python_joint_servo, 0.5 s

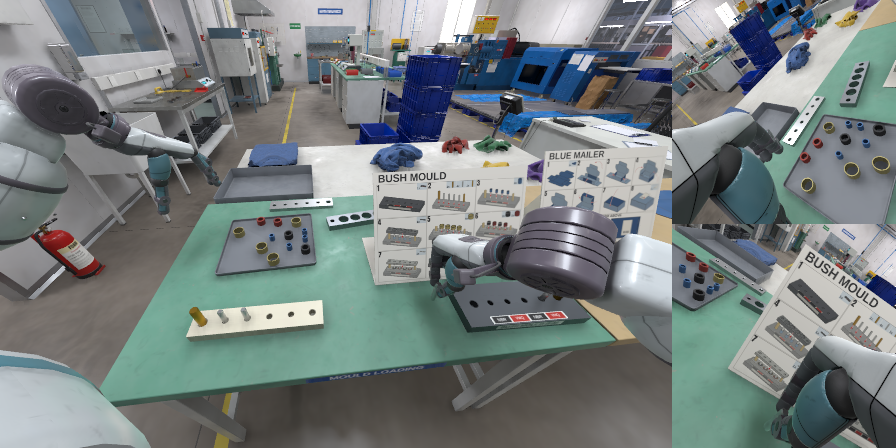R joints 110 49 -84 134 54 -72 58, 584 -39 963, 0 1 -100, 86 50 0, 0, tips 21 42 153, 24 69 156, 8 56 79. L joints 6 65 54 124 76 -90 13, 497 568 1081, 0 0 -100, -100 0 0, 119, tips 21 14 152, 30 -130 154, 6 -130 154. Torso joints 412. Base. Head 26 39. Camera 221 37 1374, 70 33 -64, 43 -90 0
right.servo_j([1.916, 0.862, -1.465, 2.334, 0.945, -1.250, 1.009])
right.gripper.move(0.000)
right.move_thumb(0.021, 0.042, 0.153)
right.move_index(0.024, 0.069, 0.156)
right.move_middle(0.008, 0.056, 0.079)
left.servo_j([0.113, 1.135, 0.948, 2.172, 1.319, -1.579, 0.233])
left.gripper.move(0.119)
left.move_thumb(0.021, 0.014, 0.152)
left.move_index(0.030, -0.130, 0.154)
left.move_middle(0.006, -0.130, 0.154)
torso.move(0.412)
base.move(0.000, 0.000, 0.000)
head.move(0.447, 0.689)

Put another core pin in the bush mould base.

right.servo_j([1.910, 1.064, -1.448, 2.206, 1.087, -1.073, 0.708])
right.move_thumb(0.023, 0.054, 0.150)
right.move_index(0.026, 0.056, 0.151)
right.move_middle(0.008, 0.055, 0.080)
left.servo_j([0.113, 1.137, 0.948, 2.172, 1.319, -1.581, 0.234])
